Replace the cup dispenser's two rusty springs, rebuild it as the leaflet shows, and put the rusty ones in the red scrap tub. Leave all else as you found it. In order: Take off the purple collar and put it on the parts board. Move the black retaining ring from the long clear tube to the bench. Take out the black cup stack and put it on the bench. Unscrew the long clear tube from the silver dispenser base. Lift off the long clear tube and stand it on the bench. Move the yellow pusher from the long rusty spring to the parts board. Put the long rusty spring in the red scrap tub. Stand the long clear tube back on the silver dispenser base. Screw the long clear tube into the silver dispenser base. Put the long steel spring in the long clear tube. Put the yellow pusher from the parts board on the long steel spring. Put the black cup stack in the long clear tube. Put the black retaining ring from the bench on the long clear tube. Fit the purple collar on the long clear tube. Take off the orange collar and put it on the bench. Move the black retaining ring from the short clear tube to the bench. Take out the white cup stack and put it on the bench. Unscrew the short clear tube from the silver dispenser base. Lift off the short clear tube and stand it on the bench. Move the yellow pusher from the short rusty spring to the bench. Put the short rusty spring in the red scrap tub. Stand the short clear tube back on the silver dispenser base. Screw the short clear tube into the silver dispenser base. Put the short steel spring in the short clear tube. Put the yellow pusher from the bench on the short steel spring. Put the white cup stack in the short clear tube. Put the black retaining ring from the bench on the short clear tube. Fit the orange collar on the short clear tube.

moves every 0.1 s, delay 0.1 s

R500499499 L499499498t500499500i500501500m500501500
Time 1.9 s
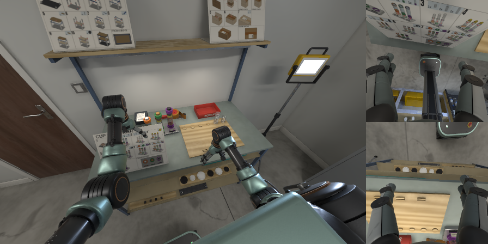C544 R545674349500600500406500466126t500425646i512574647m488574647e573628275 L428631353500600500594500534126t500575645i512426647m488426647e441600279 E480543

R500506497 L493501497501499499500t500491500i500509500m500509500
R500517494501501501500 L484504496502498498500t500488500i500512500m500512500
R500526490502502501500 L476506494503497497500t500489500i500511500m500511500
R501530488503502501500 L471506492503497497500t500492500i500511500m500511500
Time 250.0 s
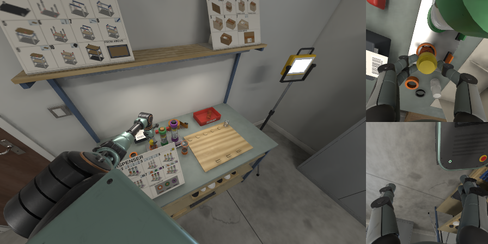C544 R556765193512599509421504562126t500425646i512574647m488574647e535630173 L439686393500600500570500429037t500529646i512475647m488474647e423611317 E535543

Lt500490497i500506498m500507498
Lt500487496i500509497m500510497
L500498499
L500491499t500487496i500511497m500512497
L498483498
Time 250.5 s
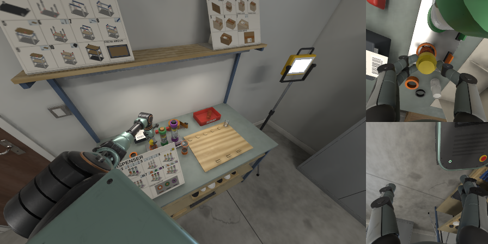C544 R556765193512599509421504562126t500425646i512574647m488574647e535630173 L439686393500600500570500429035t500527645i512475646m488474647e422611317 E535543

L491480496500502500500
L481480493500505500500
L467487489500506500500
L454496484500507500500
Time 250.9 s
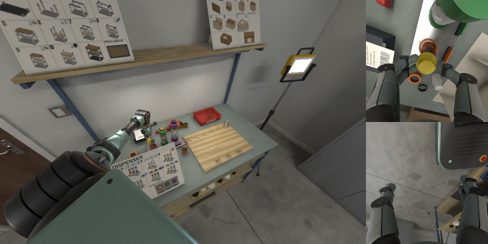C544 R556765193512599509421504562126t500425646i512574647m488574647e535630173 L435679392500600500568500427035t500527645i512476646m488475647e415608316 E535543

L449505482500508499500
L449510481500507499500
L450514480500506500500
L452517480500506500500
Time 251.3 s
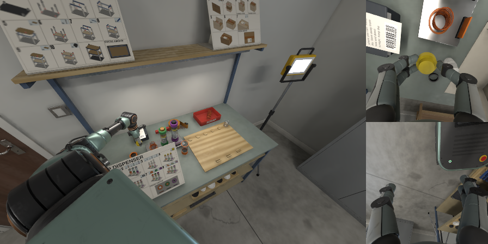C544 R556765193512599509421504562126t500425646i512574647m488574647e535630173 L415681386500600500560500420035t500527645i512476646m488475647e400599311 E535543

L453520479500506500500
L454523479500505500500
L457526478500504500500
L462529479500503500500
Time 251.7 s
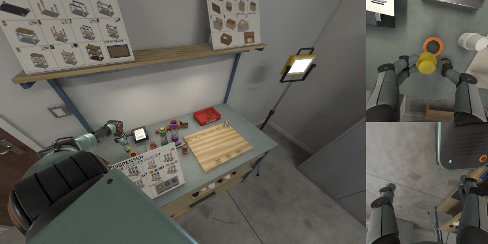C544 R556765193512599509421504562126t500425646i512574647m488574647e535630173 L394690377500600500553500415035t500527645i512476646m488475647e393594307 E535543

L471530483500502501500
L481529488500502501500
L491524493
L498517497
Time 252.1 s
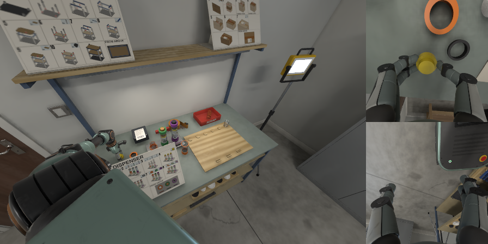C544 R557765193512599509421504562126t500425646i512574647m488574647e536630173 L381702371501600500550500413035t500527645i512476646m488475647e398601306 E535543

L501508499
hold
hold
hold
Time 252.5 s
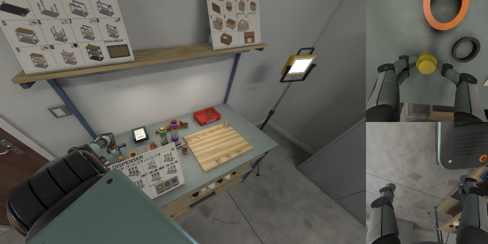C544 R556765193512599509421504562126t500425646i512574647m488574647e535630173 L380707370500600500549500413035t500527645i512476646m488475647e403604308 E535543

L501499499501499500500t500493499i500505499m500506499
L501499499501497500500t500499500i500501500m500501500
L501499499500497500500t500501500i500498500m500499500
L501497500500497500500t500503500i500497500m500497500
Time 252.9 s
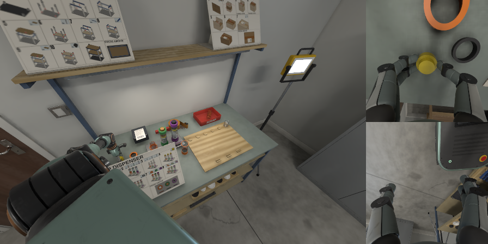C544 R556765193512599509421504562126t500425646i512574647m488574647e535630173 L380707370500600501551500414036t500528646i512475646m488474647e402604307 E535543

L500490500t500504500i500496500m500496500
L500482500500499500500t500508500i500492500m500491500
L503473501500497500500t500515500i500484500m500484500
L510466503500494500500t500519500i500480500m500480500
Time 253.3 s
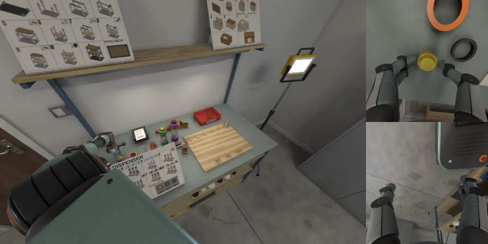C544 R556765193512599509421504562126t500425646i512574647m488574647e535630173 L380704370500600500554500416045t500532646i512470647m488470647e398602306 E535543

L524467509500488500500t500514500i500484500
L539471516500482499500
L549477520500481499500
L553482521499483500500
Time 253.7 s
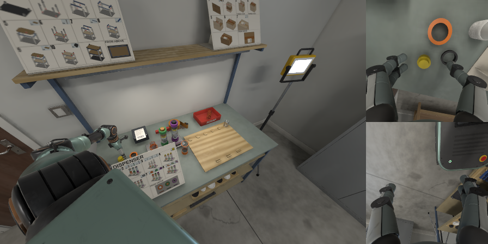C544 R557765193512599509421504562126t500425646i512574647m488574647e536630174 L390691374500600501567501426082t500550646i512451647m488451647e391593305 E535543

L555487521499485500500
L555491520500487500500
L556492520501490500500
L555492520500493500500
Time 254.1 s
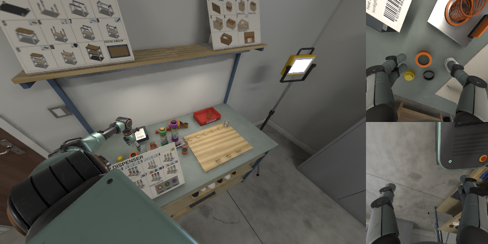C544 R556765193512599509421504562126t500425646i512574647m488574647e535630173 L412685383500600500582500443084t500551646i512450647m488450647e399600309 E535543

L552491519500495500500
L544492516
L532493511
L520494506
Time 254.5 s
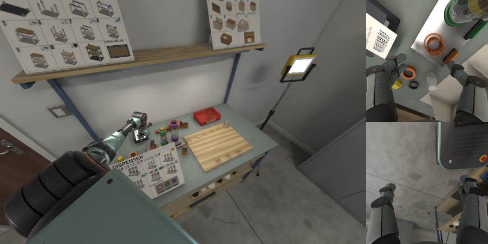C544 R556765193512599509421504562126t500425646i512574647m488574647e535630173 L433682391500600500586500449084t500551646i512450647m488450647e415608315 E535543

L509496502
hold
hold
hold
